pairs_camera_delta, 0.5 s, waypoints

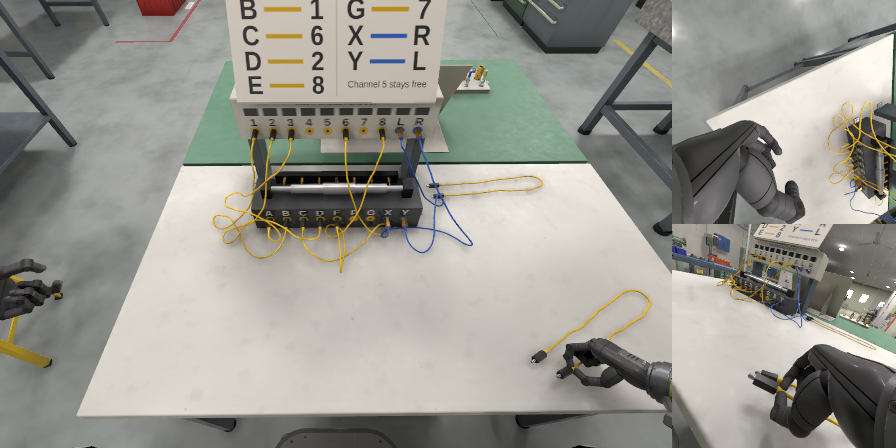R 449 276 606, -43 56 71, -31 -83 46, 0, tips 15 29 90, 16 44 92, 6 38 52, -9 36 47, -18 35 43. L -439 81 492, 92 -19 35, 17 -59 -79, 23, tips 14 -15 91, 14 -64 92, 6 -37 62, -8 -34 55, -18 -33 50. Base. Head 0 53. Camera 678, 0 -61 -80

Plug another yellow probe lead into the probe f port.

R: position x=-28 y=-60 z=-58 rotation rx=-5.8 ry=+9.7 rz=+8.6 thumb thumb_x=+1 thumb_y=+11 thumb_z=-5 index index_x=+2 index_y=-10 index_z=-6 middle middle_x=+0 middle_y=+0 middle_z=+0 ring ring_x=+0 ring_y=+0 ring_z=+0 little little_x=+0 little_y=+0 little_z=+0 | L: position x=+0 y=+0 z=+0 grip=+1 thumb thumb_x=+0 thumb_y=+1 thumb_z=+1 index index_x=+0 index_y=+0 index_z=+0 middle middle_x=+0 middle_y=+0 middle_z=+0 ring ring_x=+0 ring_y=+0 ring_z=-1 little little_x=+0 little_y=+0 little_z=+0 | base forward=+0 left=+0 turn_left=+0.0
